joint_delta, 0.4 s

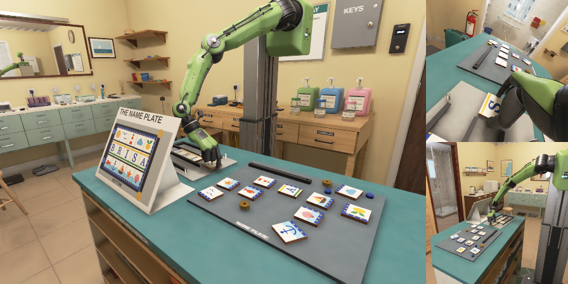R joints -55 55 45 50 66, 33 -592 28, 2 17 -99, 99 -12 0, 34, tips 15 12 125, 15 77 125, 7 45 63, -10 42 56. Torso joints 907. Base. Camera 555 -1158 367, -64 70 -32, 75 66 -3

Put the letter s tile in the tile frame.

R508492498487484485t500509499i501491499m500500500r500500501
